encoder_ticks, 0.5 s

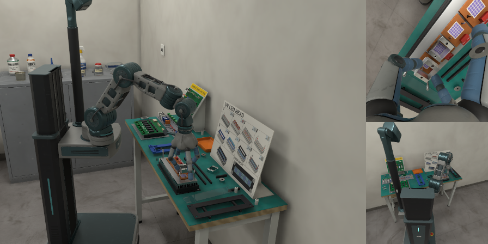R joints 68 -41 29 90 0 62 -39, 506 -342 97, 0 0 -100, 98 22 0, 33, tips 0 -26 158, 112 0 147, 0 26 158, -113 0 147. Torso joints 537. Base. Camera 448 -1642 792, 4 93 -36, 100 -3 3
2818,1578,2373,3066,2045,2753,1609,33,0,-26,158,112,0,147,0,26,158,-113,0,147,537,0,0,2048

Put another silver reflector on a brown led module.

2823,1573,2386,3082,2044,2718,1599,18,0,-22,156,113,0,147,0,20,156,-113,0,147,537,0,0,2048
